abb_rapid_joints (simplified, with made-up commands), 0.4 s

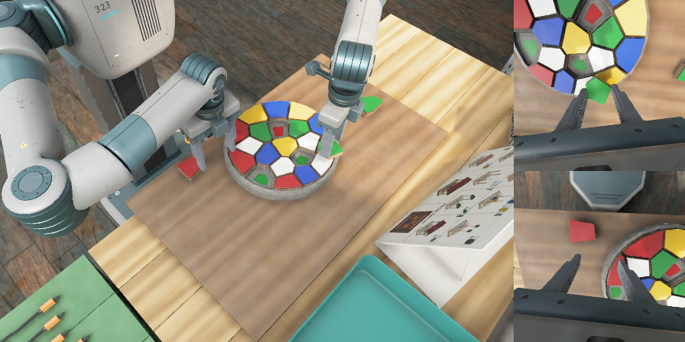R joints 90 24 -87 123 -89 92 -75, 463 -46 93, 1 0 -100, 10 99 0, 76. L joints 92 33 -88 94 91 -93 73, 645 166 107, 1 1 -100, -21 98 0, 50. Torso joints 671. Base. Camera 917 -364 879, -38 38 -84, 71 70 0
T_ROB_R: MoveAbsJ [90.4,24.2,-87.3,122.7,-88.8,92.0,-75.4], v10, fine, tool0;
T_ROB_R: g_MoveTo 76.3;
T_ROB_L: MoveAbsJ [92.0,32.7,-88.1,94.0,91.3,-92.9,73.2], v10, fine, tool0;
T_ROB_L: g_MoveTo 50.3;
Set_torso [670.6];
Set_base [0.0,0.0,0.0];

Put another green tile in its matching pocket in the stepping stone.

T_ROB_R: MoveAbsJ [88.6,29.2,-88.1,132.8,-90.3,91.8,-72.5], v150, fine, tool0;
T_ROB_L: MoveAbsJ [90.8,30.5,-87.6,101.0,91.1,-92.7,117.8], v150, fine, tool0;
T_ROB_L: g_MoveTo 40.4;
Set_base [-0.1,0.2,0.0];
